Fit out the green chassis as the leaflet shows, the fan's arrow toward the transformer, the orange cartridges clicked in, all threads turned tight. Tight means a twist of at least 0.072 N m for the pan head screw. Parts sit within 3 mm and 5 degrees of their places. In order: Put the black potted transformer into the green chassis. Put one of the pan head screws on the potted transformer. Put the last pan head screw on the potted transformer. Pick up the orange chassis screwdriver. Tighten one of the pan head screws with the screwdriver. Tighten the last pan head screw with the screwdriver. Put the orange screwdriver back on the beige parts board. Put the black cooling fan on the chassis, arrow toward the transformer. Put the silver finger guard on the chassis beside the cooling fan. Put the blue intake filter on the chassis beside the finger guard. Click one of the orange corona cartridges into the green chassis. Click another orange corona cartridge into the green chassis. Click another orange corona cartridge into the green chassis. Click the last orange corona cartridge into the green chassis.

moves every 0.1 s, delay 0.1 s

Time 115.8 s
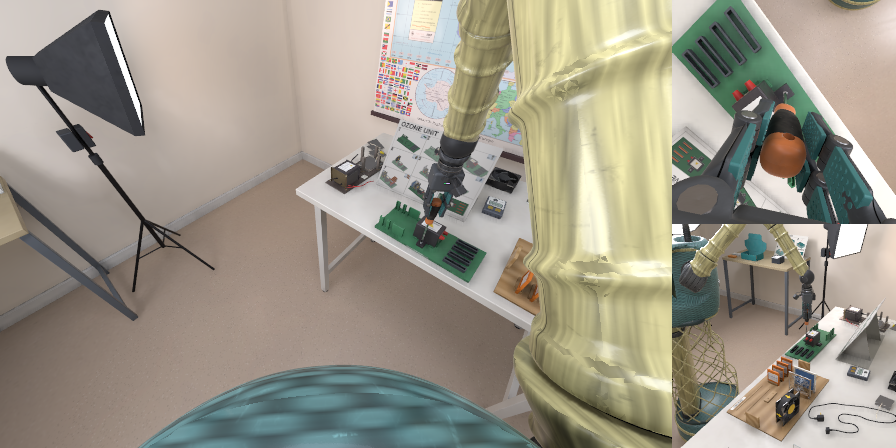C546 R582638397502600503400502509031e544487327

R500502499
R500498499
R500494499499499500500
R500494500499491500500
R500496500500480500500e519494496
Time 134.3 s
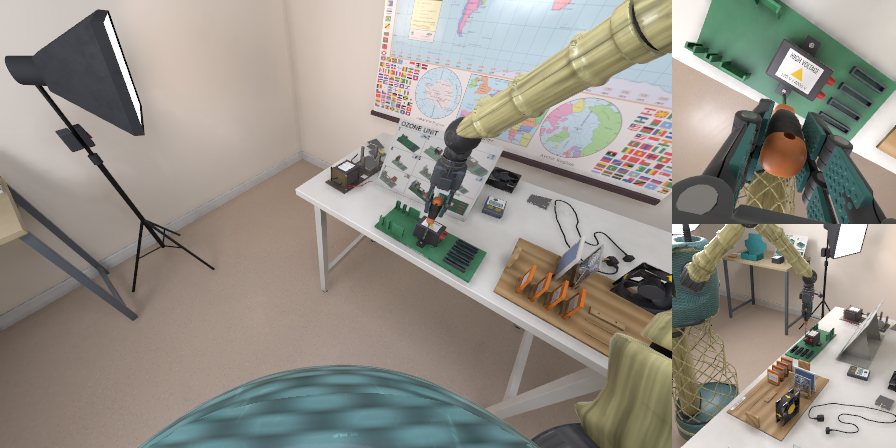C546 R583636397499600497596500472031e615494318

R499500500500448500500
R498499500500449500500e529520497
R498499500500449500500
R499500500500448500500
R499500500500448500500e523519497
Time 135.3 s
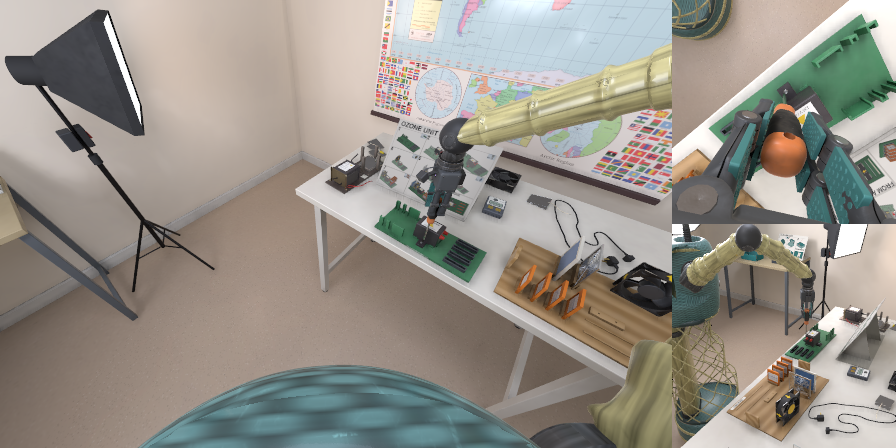C546 R583636397504600501488500599031e641514314

R500500500500448500500
R499500500500448500500
R499499499500448500500e515517496
R499499499500450500500
R499499499500459500500
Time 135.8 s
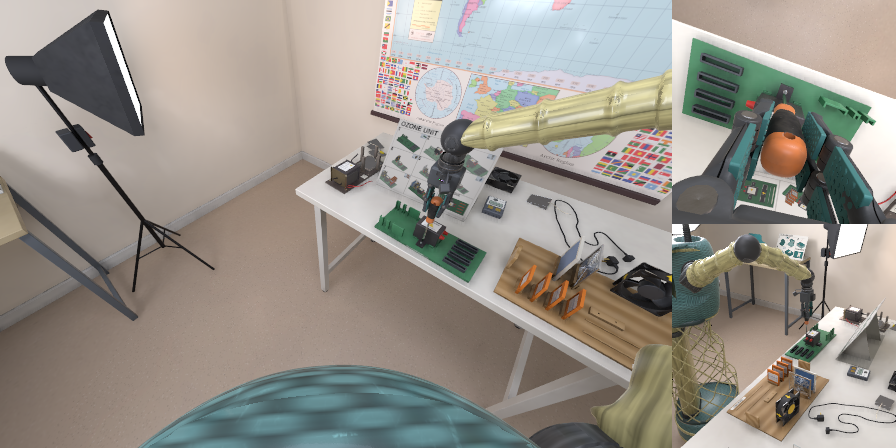C546 R582636397502600504411500545031e649523312

R499499500500470500500e508510498
R499500500500484500500
hold
hold
R499502499500500500500
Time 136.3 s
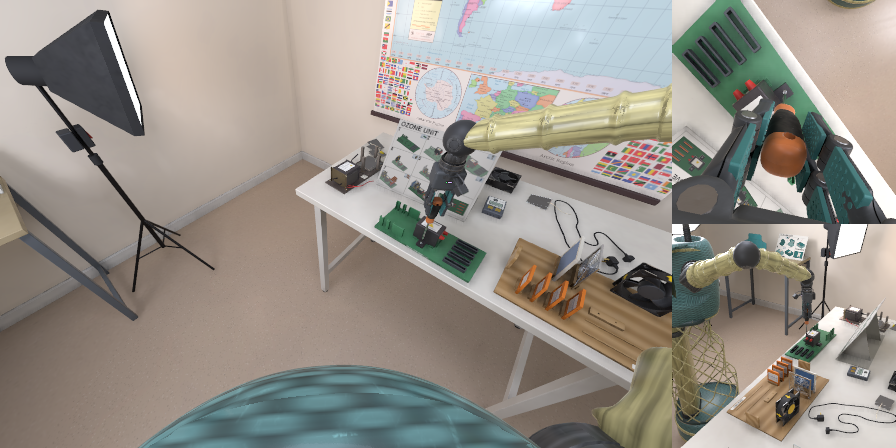C546 R582636397501600504400500510031e651526311

R499504499499499500500
R499505500
R499504500500502500500
R499503499500510500500
R499503499500519500500
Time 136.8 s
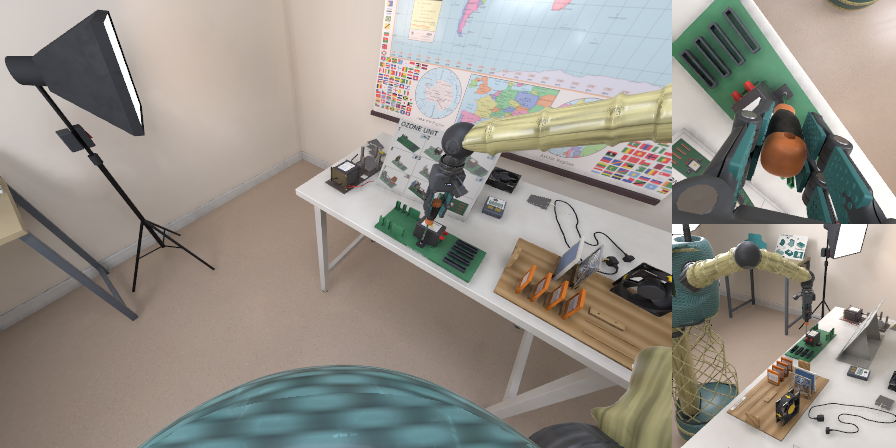C546 R582638397501600504401501512031e650526312

R499503500500534500500e493493503
R500503500500546500500
R500503500500551500500e487487504
R500503500500553500500
R500503500500553500500e483484506
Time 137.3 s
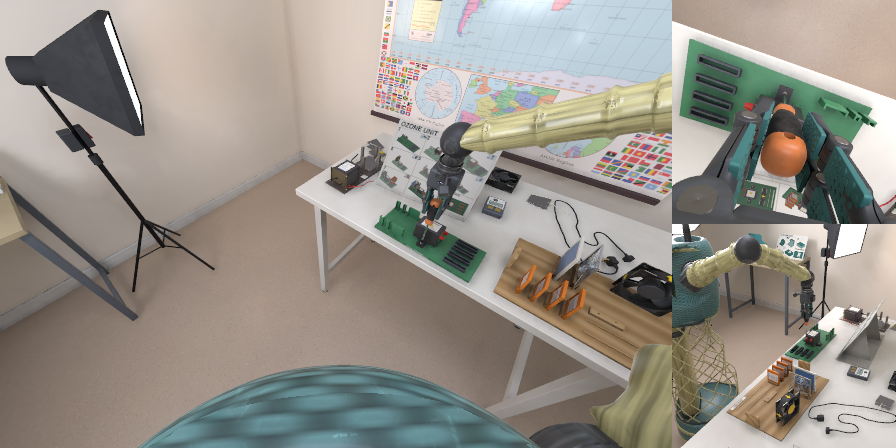C546 R582638397503600503435500576031e645519314

R500503500499553500500
R500503500499553499500e481484507
R501503499499552499500
R501503499499553499500e479483506
R501503499499553499500
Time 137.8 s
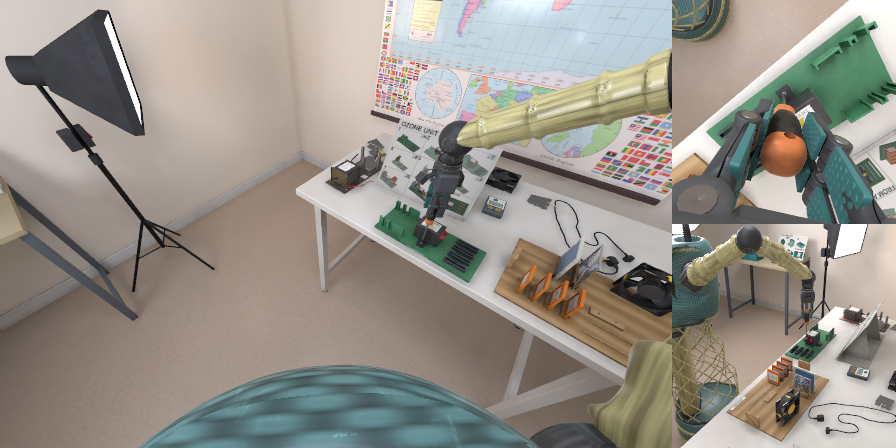C546 R582638397503600500528499596031e635510316

R501503498499553499500e476482506
R501503498499553499500
R501503498499553499500e473483506
R500503499499552499500
R500503499499553499500
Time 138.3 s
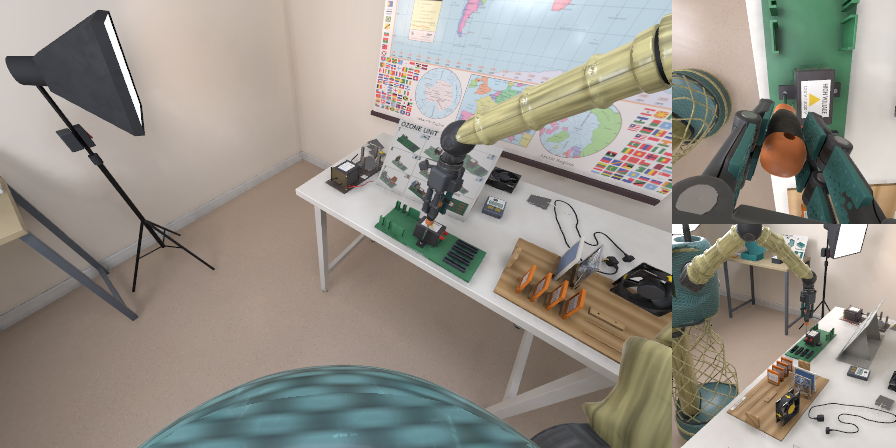C546 R583638397501600498596500529031e623500318

R501503499499553499500e468483506
R501503499499553499500
R501503499499553499500
R501503499499553499500e461484507
R500503498498553498500
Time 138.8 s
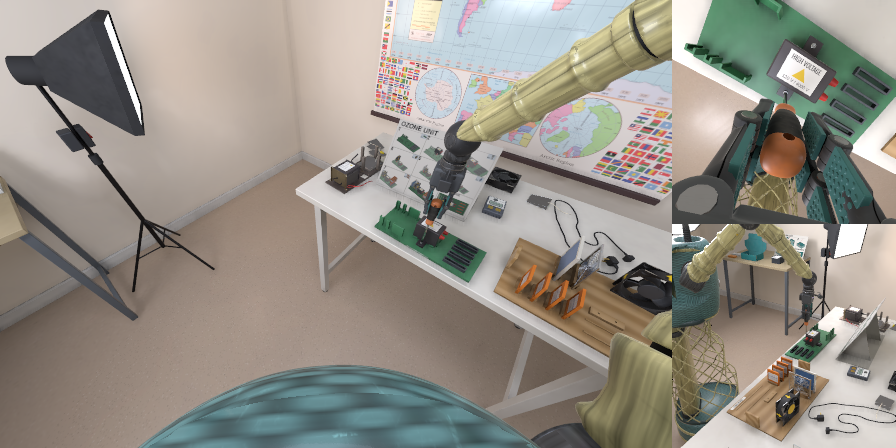C546 R583638397496600499577502436031e607491319

R500503498498553498500e457487508
R500503498498553498500
R501503498498552499500
R501503498498552499500e456494508
R500503498498553499500
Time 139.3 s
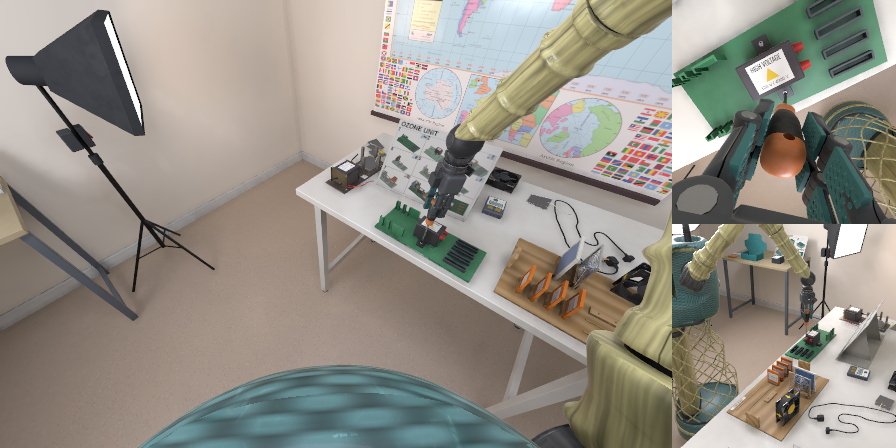C546 R583638397496600502490502401031e585485322

R500503498498553500500
R499503499499553500500e456500508
R499503499499553500500
R500503499499552499500
R500503499499551499500e452506508
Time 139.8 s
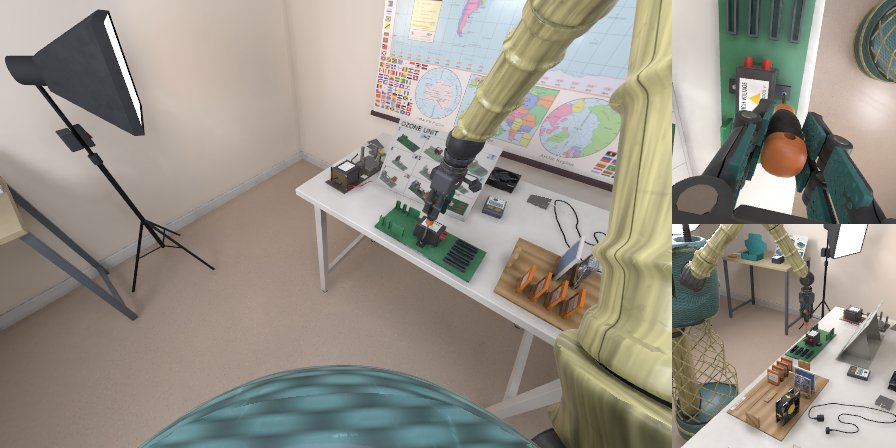C546 R583638396498600504411500454031e562484325

R499503499499542499500
R499503499499530499500e462508507
R500503499499516499500
R500503499499506498500
hold
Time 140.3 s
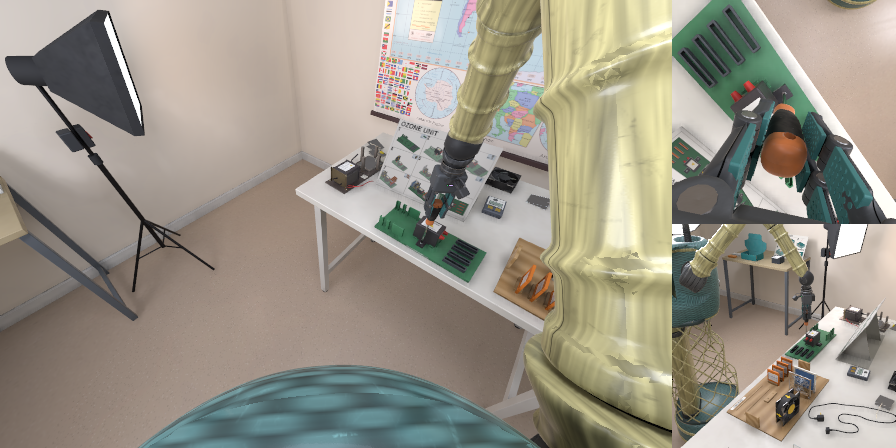C546 R583638396500600504400499509031e550486326

hold
R501498499
R500494499499498499500
R500494499499491499500
R499497499500481499500
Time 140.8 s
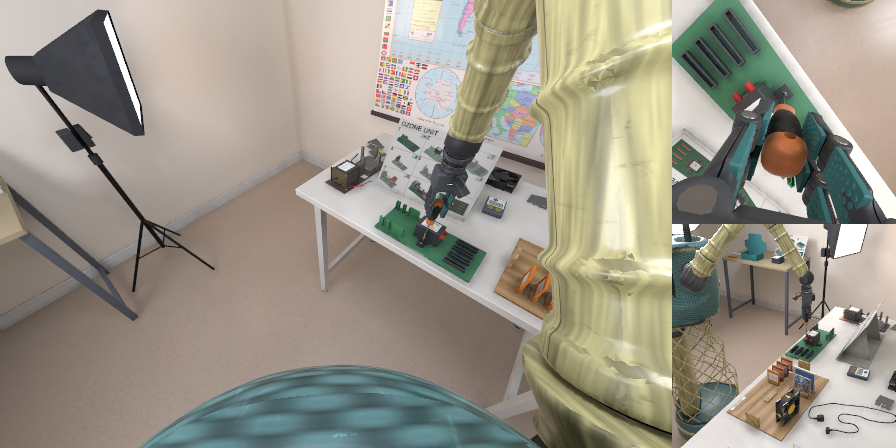C546 R583637396500600503400500506031e549485325

R500499500500466500500
R501500500500454500500
R501500500500449500500e547495494
R500499500500448500500
R499499500500449501500
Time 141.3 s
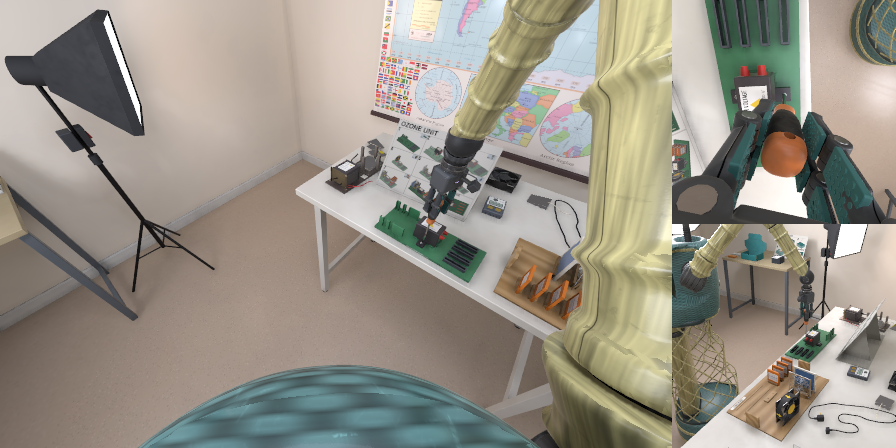C546 R583637396499600503423501436031e569483323

R499499500499449501500
R500500500499449500500e542505495
R500500501500449500500
R500499500500448500500
R499499500500449500500e540509496
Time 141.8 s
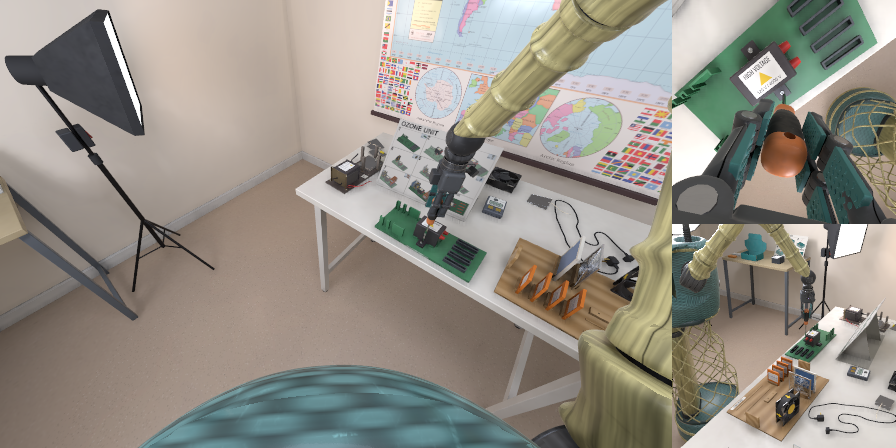C546 R583636396497600500511500401031e591485320

R498499500500449500500
R499500501500448501500
R500500500500448501500e537516496
R500500500500448500500e536517496
R499499500500449500500
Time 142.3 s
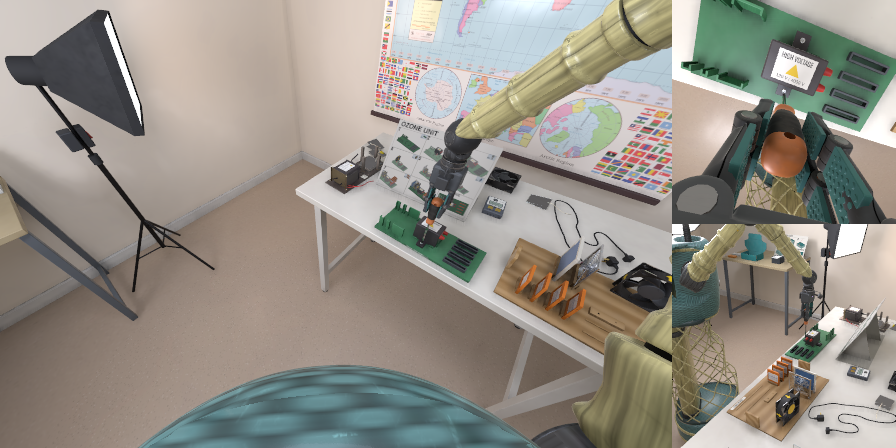C546 R583636396499600497589500455031e611493318

R498499500500449500500e531518498
R498500500500448500500
R499500500500448500500e528520498
R499500500500449500500
R499500500500449500500e525520497
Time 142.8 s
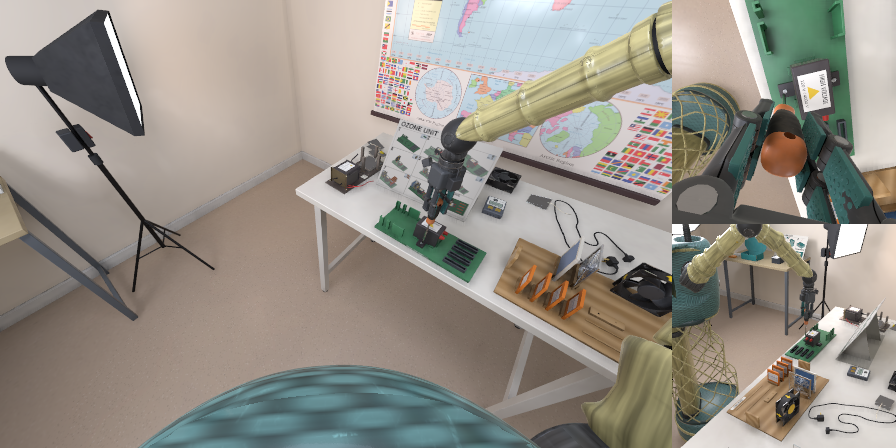C546 R583636397502600497587499549031e627503317

R498499500500448500500
R498499500500448500500e523519496
R498500499500448500500
R499500499500448500500
R499499500500448500500e520519496
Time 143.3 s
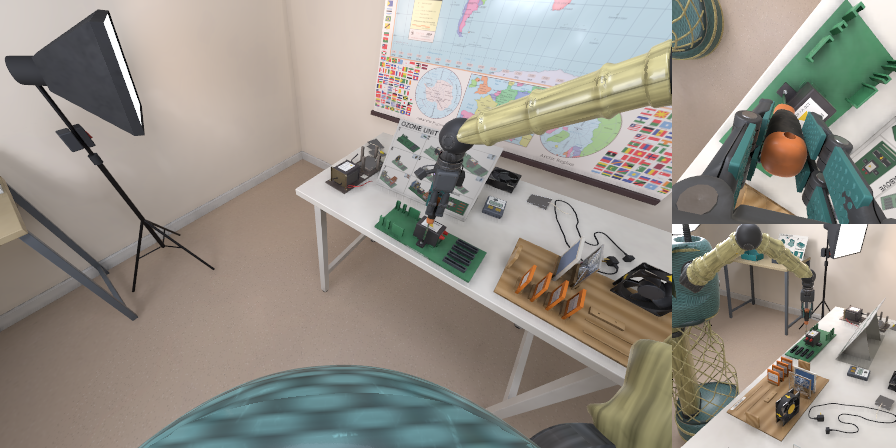C546 R582636397504600500507499600031e638512315

R499499500499448500500
R500500499499448500500
R499500499500448501500e517518495
R499500499500448500500
R500500499500450500500e514517496
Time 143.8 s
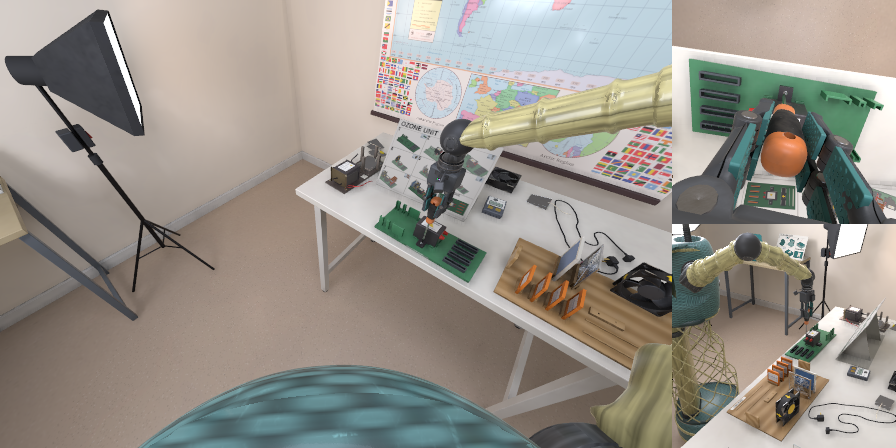C546 R582636397502600502421500561031e648522313

R499499500500460500500
R499499500500471500500
R499499500500484500500
hold
hold
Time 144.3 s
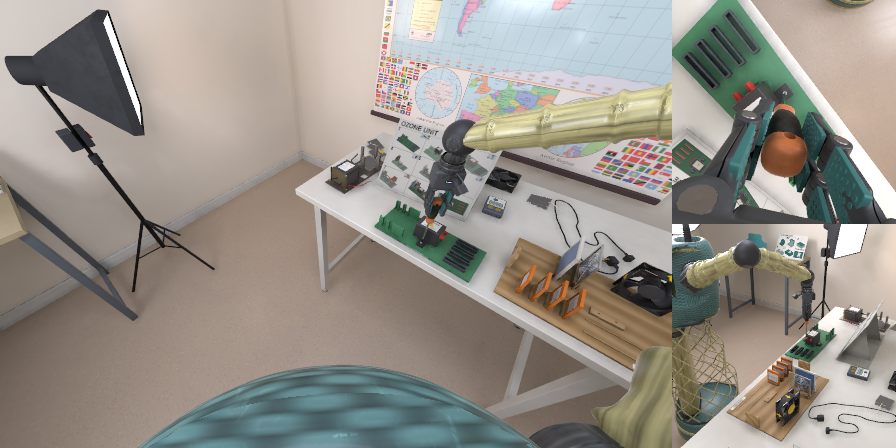C546 R582636397501600503400501509031e651526312

R499502500500500501500
R499505501
R500506501
R499504500500501500500
R499503500500509500500e501502501
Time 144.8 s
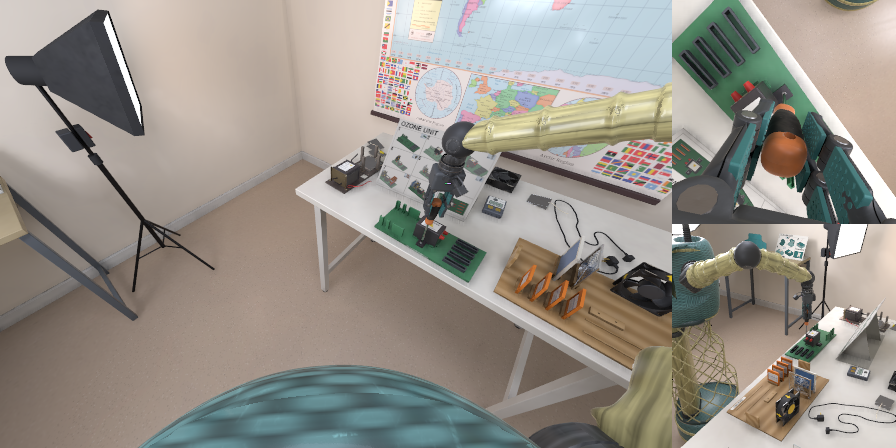C546 R582638397500600503400500510031e650526313

R499503500500519501500
R500503500500534501500
R500503500500546501500e490489503
R499503500500552500500
R499503499500553500500e486486505
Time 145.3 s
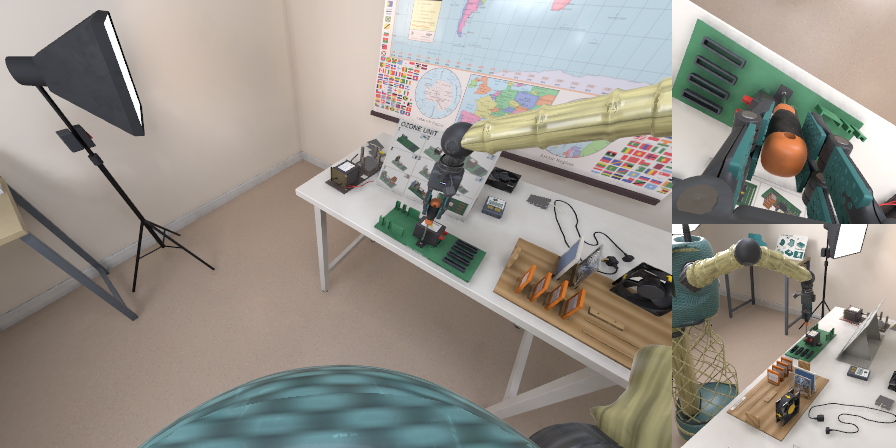C546 R582638397501600502421500562031e646521314

R500503499500553500500
R501504500500553501500e485485504
R500504500500553500500e483485505
R500504500499553500500e481484506
R500504499499553500500e479483506
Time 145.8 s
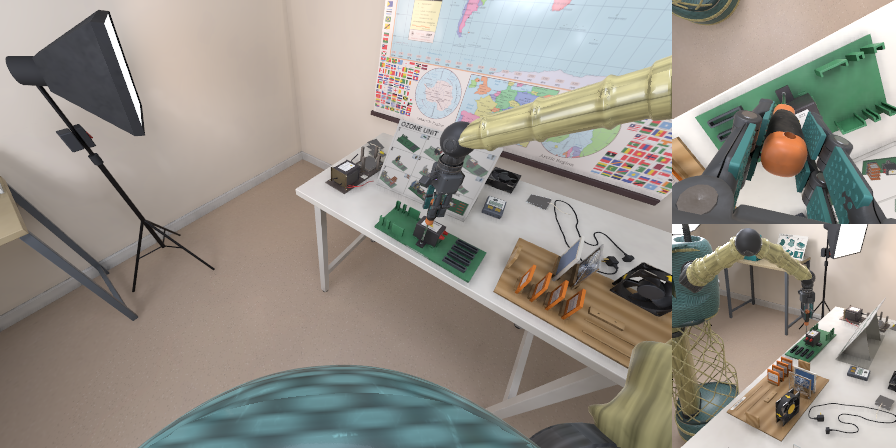C546 R582638397502600501508499600031e638512316

R501504499499553500500e478482505
R501504498499553500500e476482505
R501504498499553499500e474482506
R500504498499553499500e472482507
R500504499498553500500e471482507
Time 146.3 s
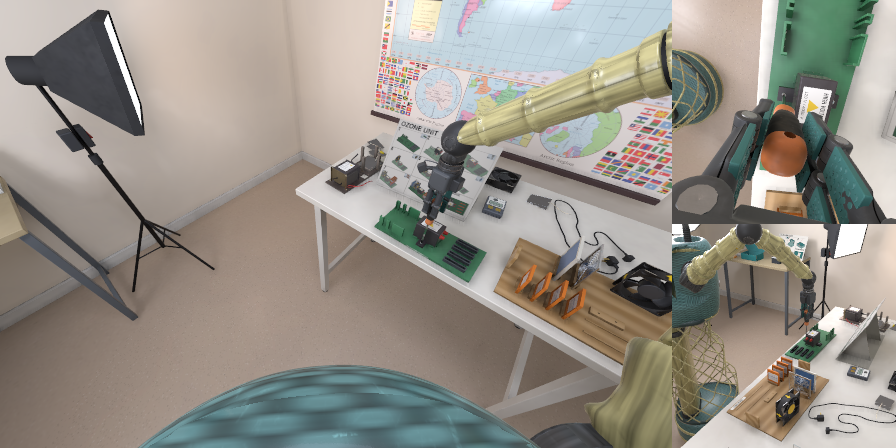C546 R583638397501600500588499548031e626502317

R501504498498553500500e468482507
R500504498499552500500e467483507
R500504498499552499500e466484507
R500504499498553499500
R500504499498554500500
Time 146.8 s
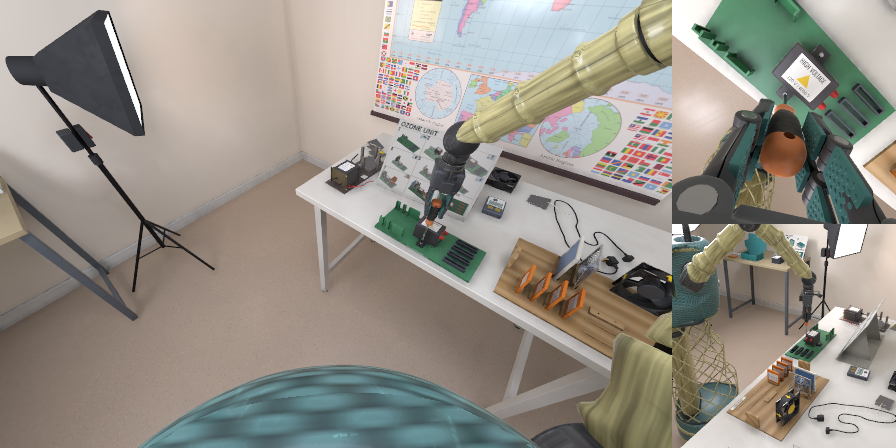C546 R583638397498600500589501454031e610492319

R500504499498553500500e460487508
R500504498499553499500e459489508
R500504498498553499500e458490508
R501504498498553499500e456492508
R501504499498553499500e456494509
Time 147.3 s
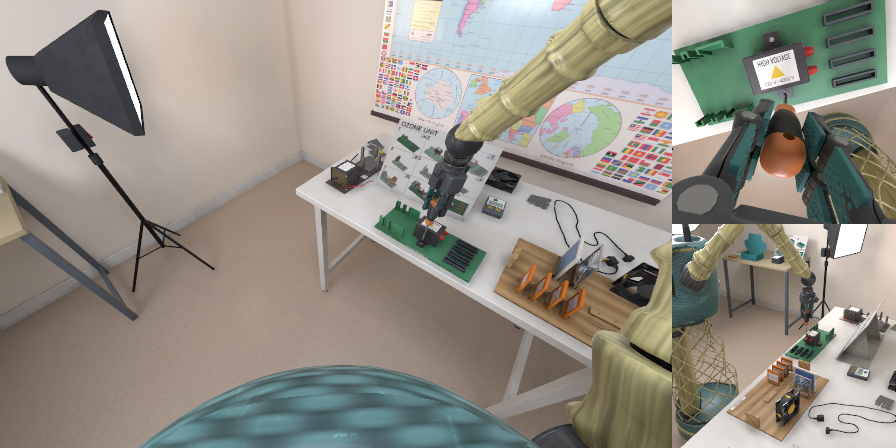C546 R583638397496600502510502400031e590486321

R500504498498553499500e455496509
R500504498498553500500
R500504498499552500500
R500504499499552500500
R500504499498553500500e454505509
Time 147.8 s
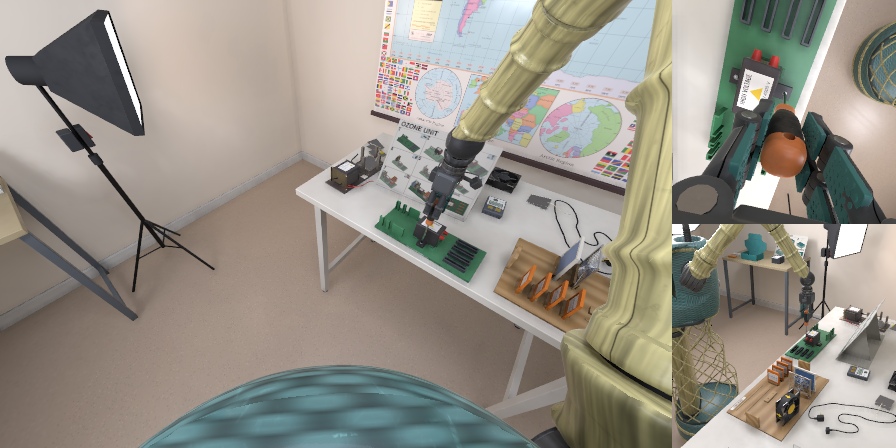C546 R583638397498600504422500437031e567484324

R500504499498551500500e455507509
R499504499499542499500e461508508
R499504499499531499500e464509507
R500504499499517499500e475508506
Re487505504
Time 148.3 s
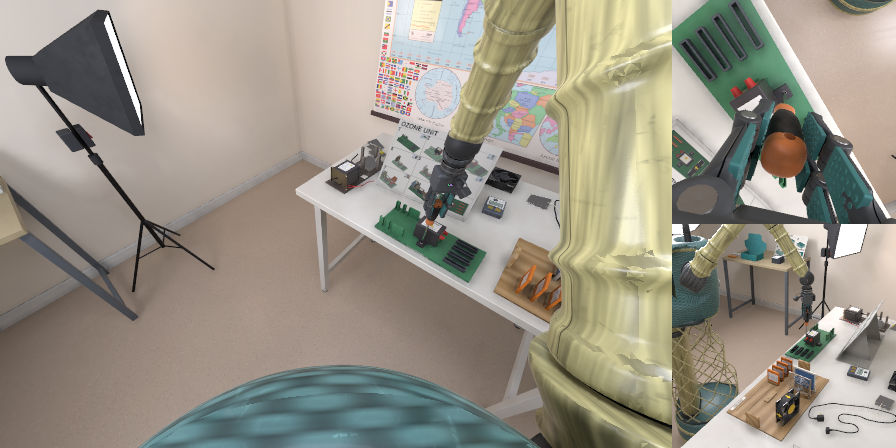C546 R583638397499600504400499507031e550486327

hold
hold
R500499499
R500495499499499499500
R500494499499491499500
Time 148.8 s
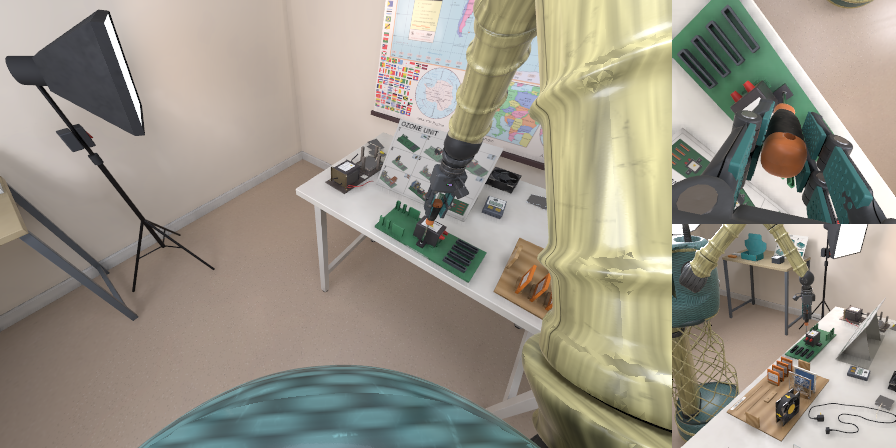C546 R583638396500600504400499509031e549486326

R500496499500480499500
R500499499500466500500
R501500500500455500500
R500500500500449500500e545495494
R500499500500448500500
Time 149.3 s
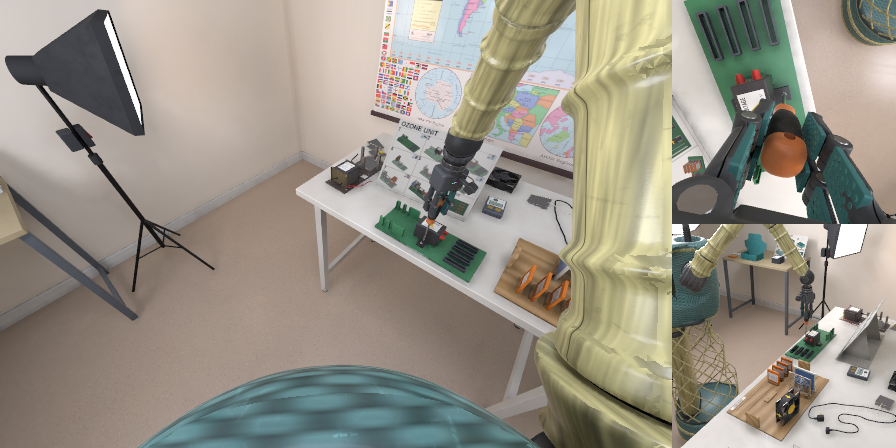C546 R583637396499600503412501452031e564483324

R499499500500448500500
R499499500500449500500e543502495
R500500500500449500500
R501500500500449500500
R500499500500449500500e540508495
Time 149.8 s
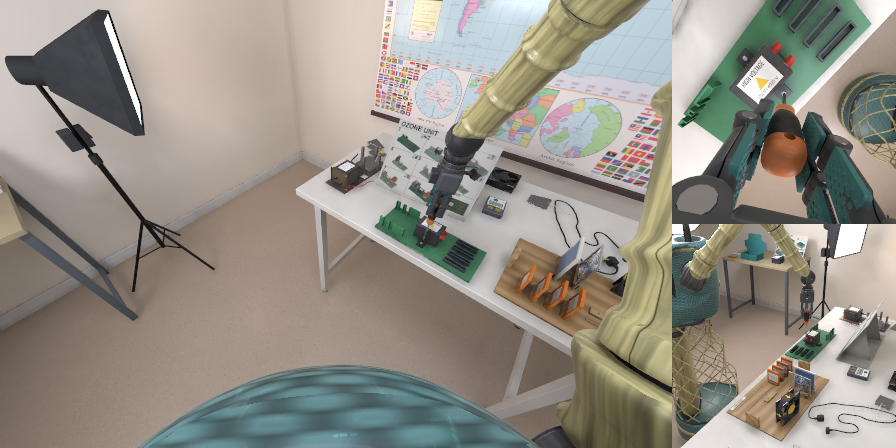C546 R583637396498600501492501400031e586484321

R498499500500449500500
R499499500500448500500
R499500500500448500500e539514496
R499500500500448500500
R500500500500449500500e536517496
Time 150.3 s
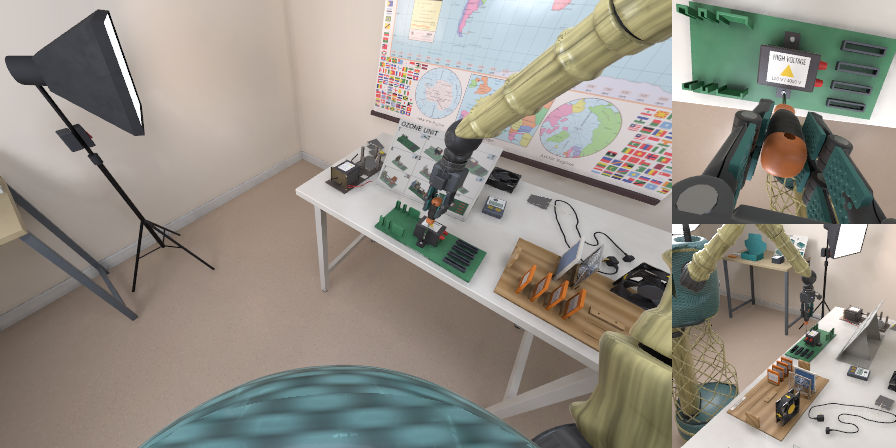C546 R583637397499600499579500438031e607491319

R499499500500449500500
R499500500500448500500e534519497
R498500500500448500500
R499500500500448500500e530520497
R499499500500448500500
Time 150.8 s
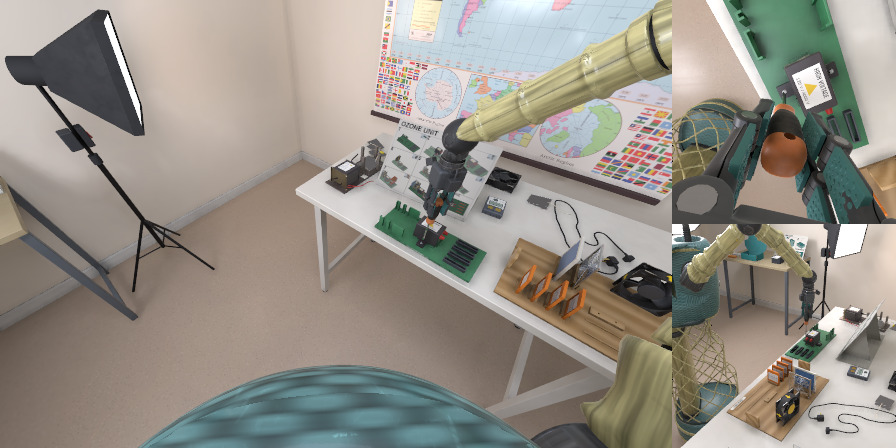C546 R583637397501600498595500532031e625501317

R499500499500449500500e526520497
R498500499500448500500
R498499500500450500500e522519496
R499499500500459500500
R500500500500471500500
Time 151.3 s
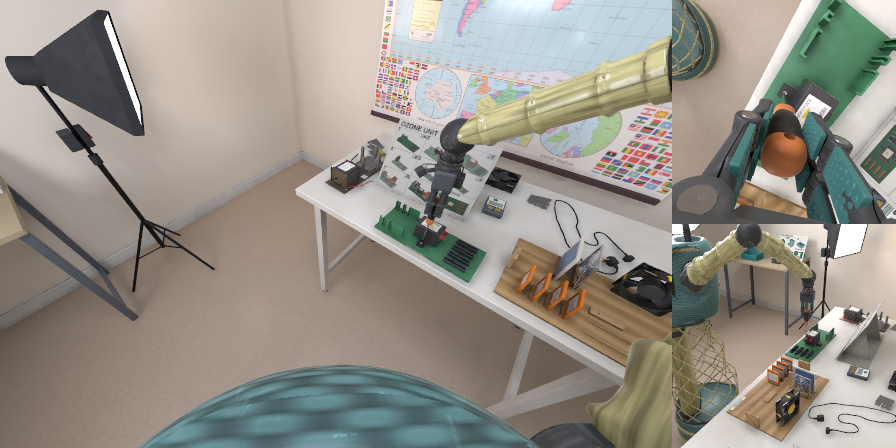C546 R582636397503600500529500596031e637511315

R499499500500484500500
hold
hold
R499500499
hold
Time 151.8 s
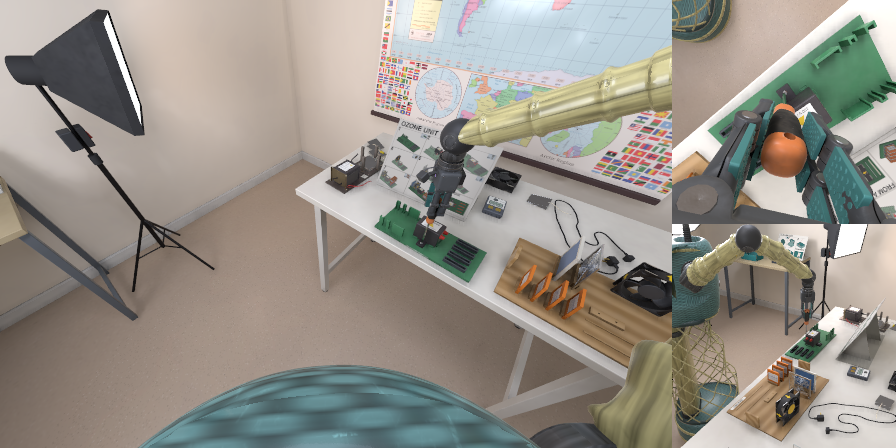C546 R583636397503600500509500600031e638512315

hold
R499501501
R499503501
R499505501
R499505500500501499500
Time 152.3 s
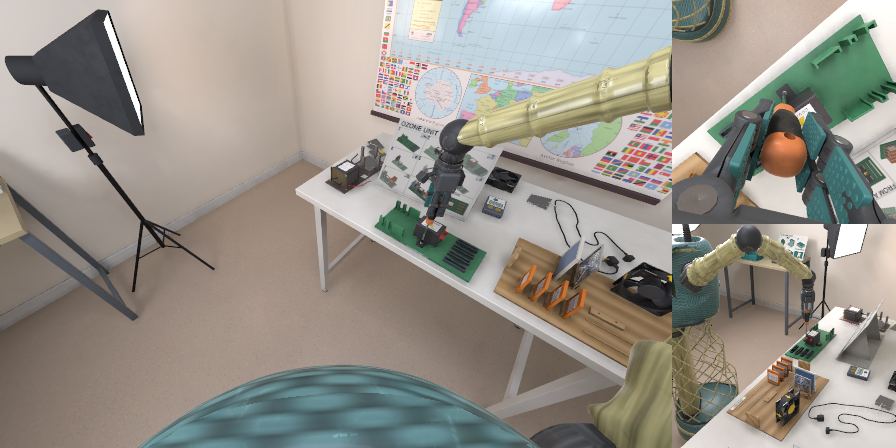C546 R582638397503600500509500600031e637512316

R499503499500510500500e498500502
R500503499500521500500
R501503500500536500500
R500503500500549500500e481485504
R500503499500554500500
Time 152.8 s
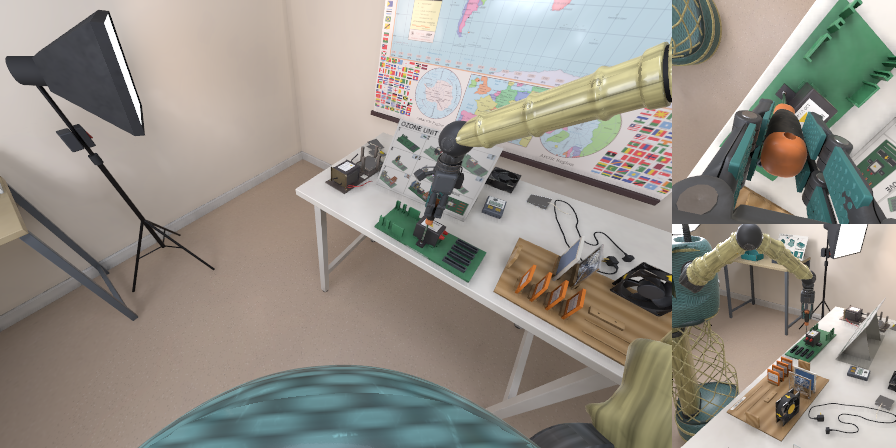C546 R582638398502600499548500588031e632508317

R500503499500554500500
R500503499499545500500e479485505
R500503499499532500500
R500503499499517500500
hold
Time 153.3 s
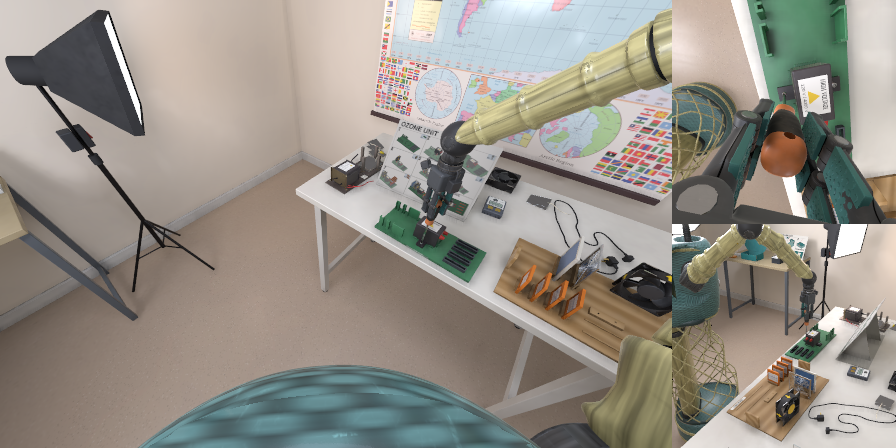C546 R583638397501600499596500528031e623500318

hold
R500503499499505500500
R500502499499510500500
R500502499499516500500
R500502499499522500500e489496503
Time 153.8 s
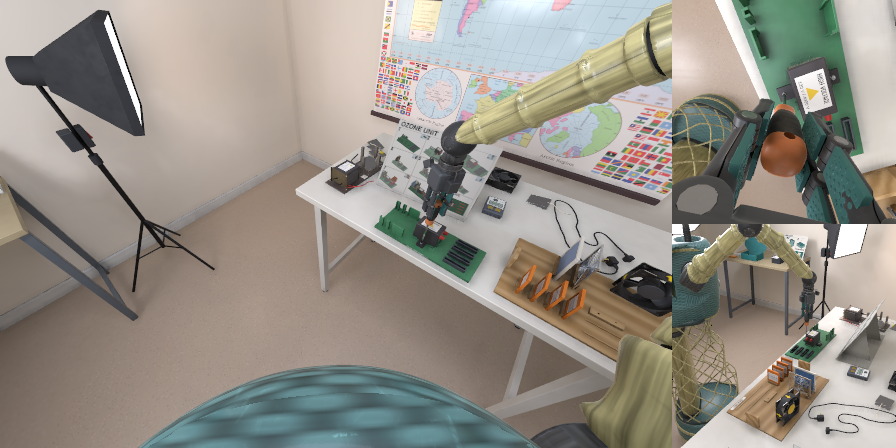C546 R583638397500600499599500516031e620499318

R499502499499524500500
R499502499499524500500
R500502499499525500500
R500502499499525500500e486495504
R500502499499525500500
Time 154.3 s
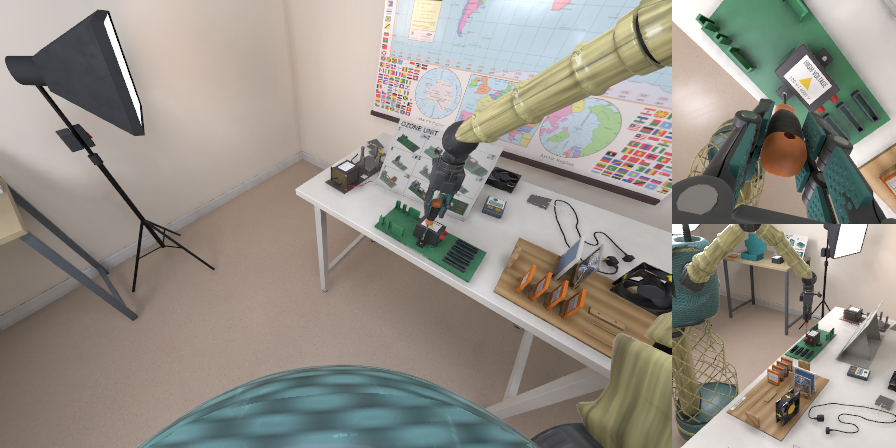C546 R583638397499600499596501471031e613494319

R499502499499525500500
R499502500499525500500
R499502500499524500500
R500502500499525500500e485495504
R500502499499525500500
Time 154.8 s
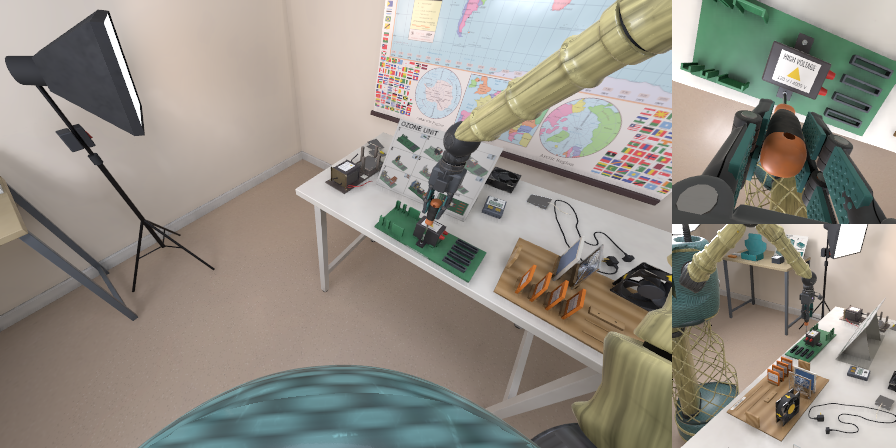C546 R583638397498600499573501432031e604490320

R500502499500525500500
R499502499500525500500
R499502500499524499500
R499502500499524499500e481497504
R500502499499525500500
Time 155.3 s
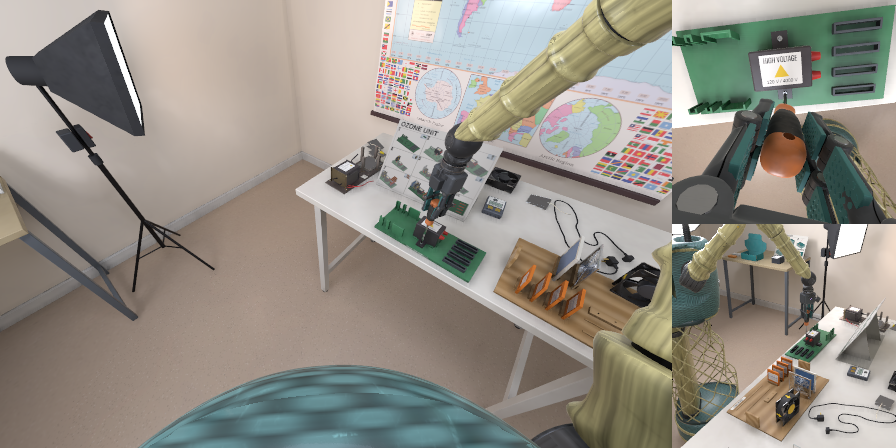C546 R583638397497600500536501407031e595487321

R500502499500524500500
R500500500500495500500
hold
hold
hold
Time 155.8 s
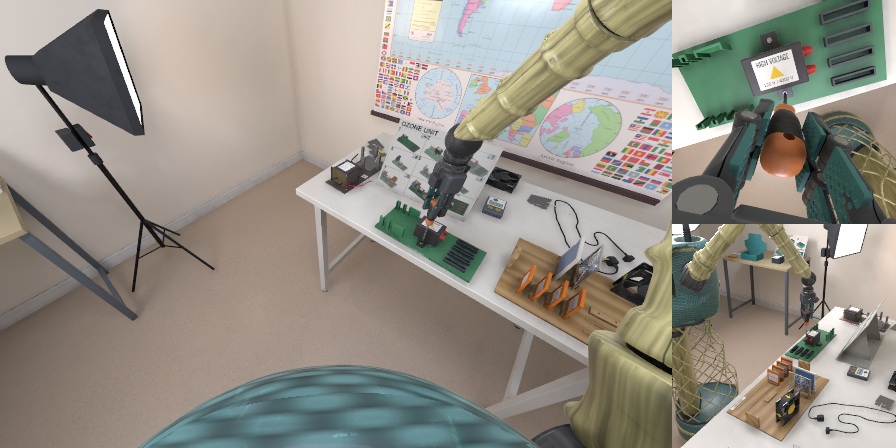C546 R583638397497600500527501404031e594487321

hold
R499501499500505499500
R499502499500511498500
R499503499500513499500
R500503500499512499500
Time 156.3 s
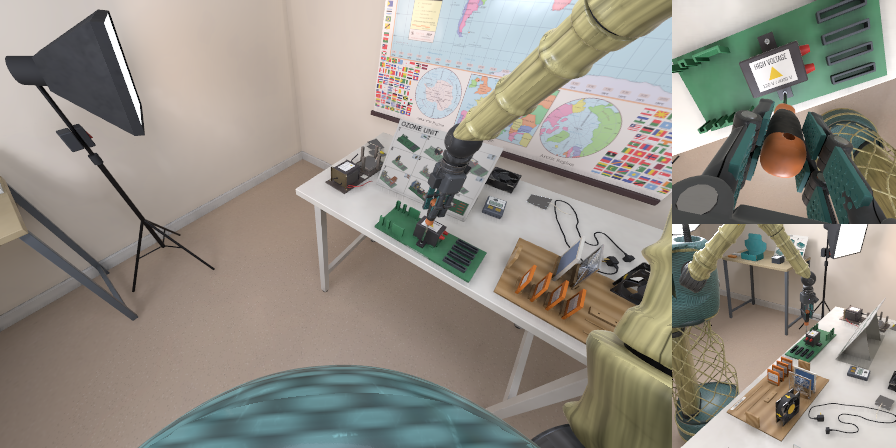C546 R582638397497600501517501401031e590486322

R501503500499507499500
hold
hold
R500502499500495499500e505502501
R500501499500490499500
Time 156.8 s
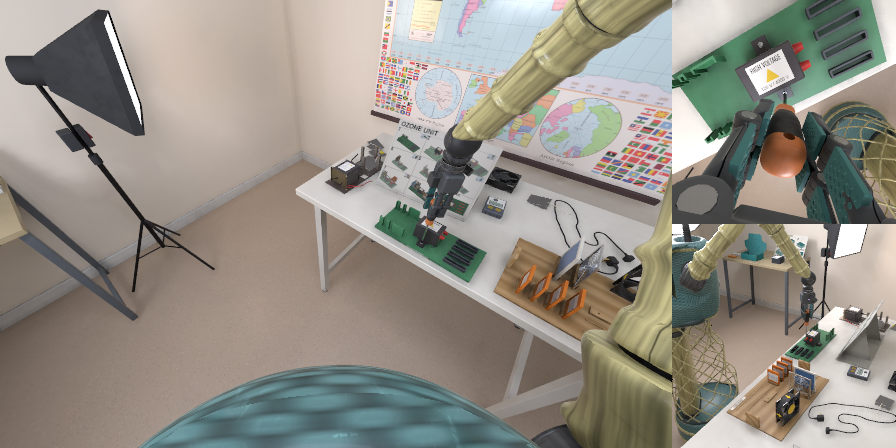C546 R583638397498600501510501400031e590486322

R501499500499493500500
R501495500
R500490499
R499484499500499499500
R499472499
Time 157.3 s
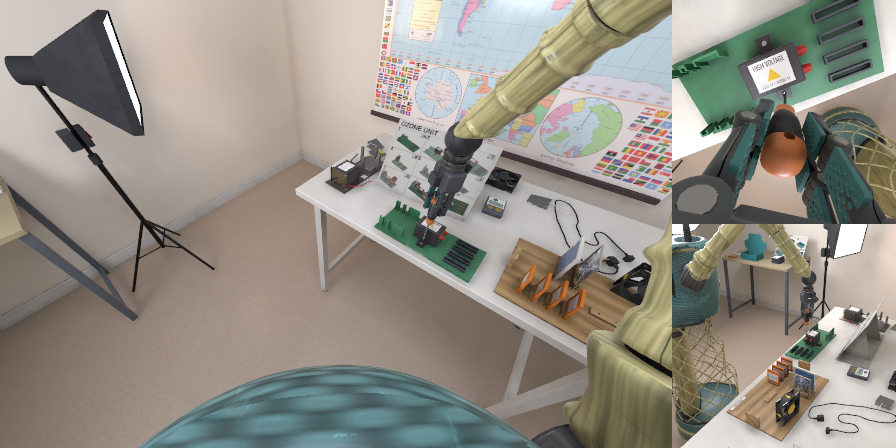C546 R583636397498600500518500402031e591484319

R501462499500497500500
R507458499500488500500
R514461498500477500500e531491472
R519471497500470500500e542499475
R522481498500467500500
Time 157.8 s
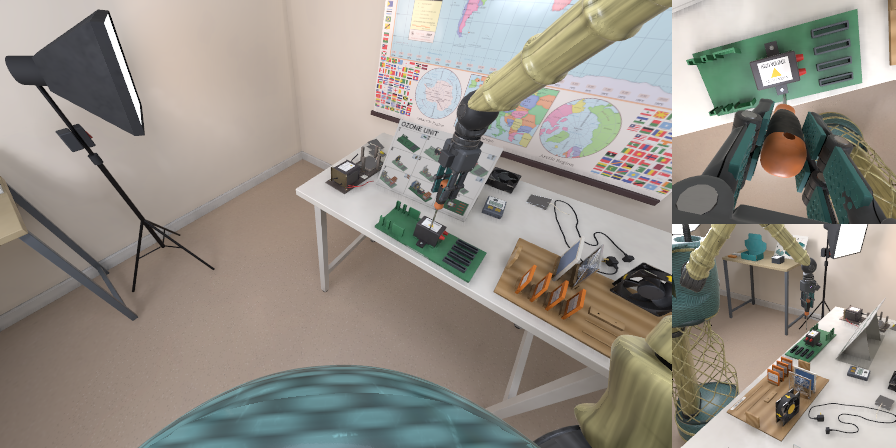C546 R587616396498600500542501409031e603478306

R522487498500466500500
R521488498501465500500
R521488497501465500500e542514483
R522489496500465500500e542516483
R522489497501466500500e538517484
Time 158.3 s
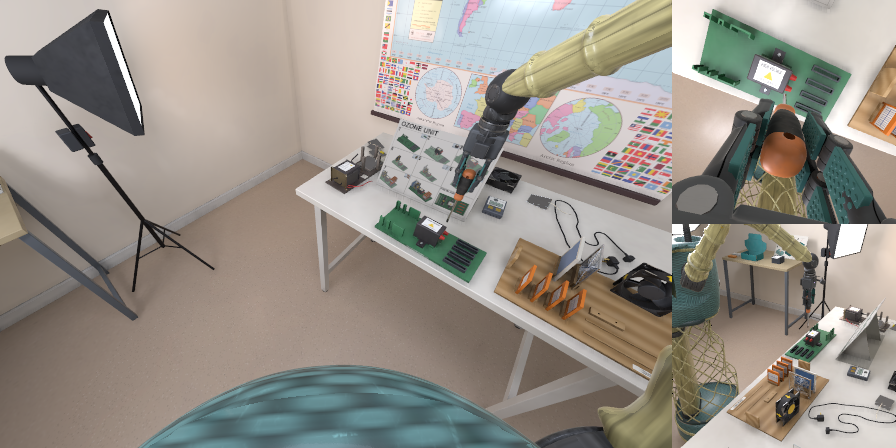C546 R599609395498600500589502454031e625485296

R522489498501466500500e535517484
R520488498500466500500e534518485
R519489497500467500500
R515491497501474500500
R510494498501483500500
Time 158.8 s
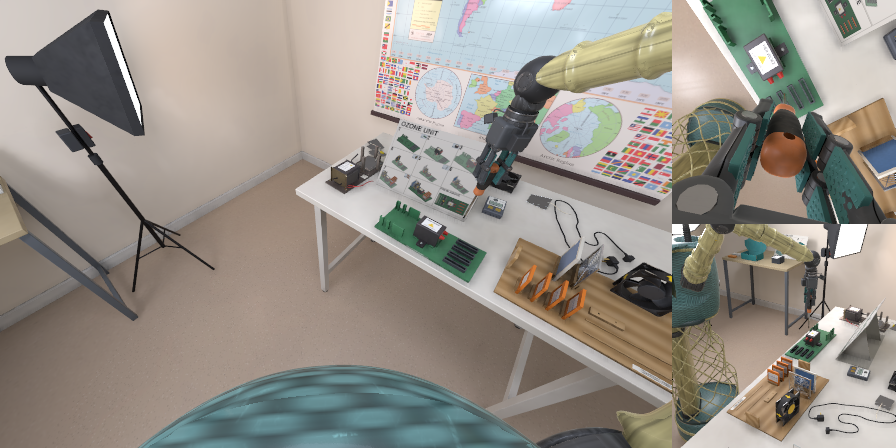C546 R611603393498600500599502515031e642494288

R504497500500491499500
R500499500
hold
hold
B500500499
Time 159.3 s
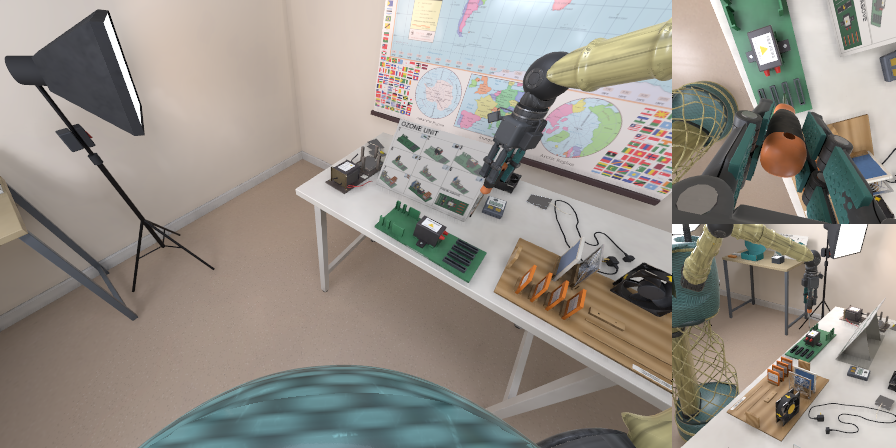C546 R613602393499600500597501526031e643494287

B500500492
B500500479
R500499499 B500500465
R502498497 B500500452
B500500441
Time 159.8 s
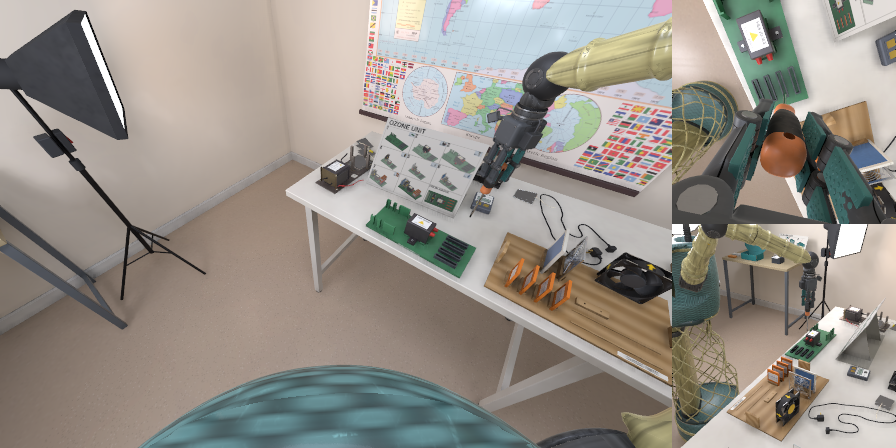C546 R613602393499600500597501526031e645494284

R501499498 B500500434
B500500430
R499499499 B500500428
B500500431
B500500436
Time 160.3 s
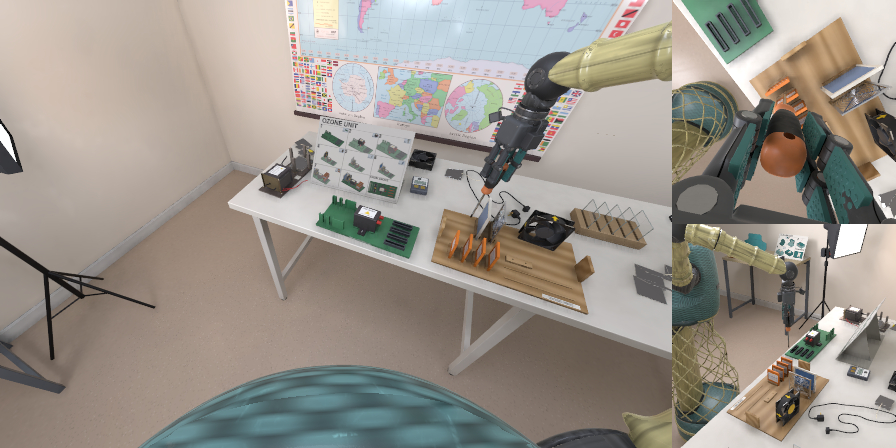C546 R613602393498600500597502526031e645495283

B500500445
B500500457
R497499501 B500500470
B500500485
R496499502
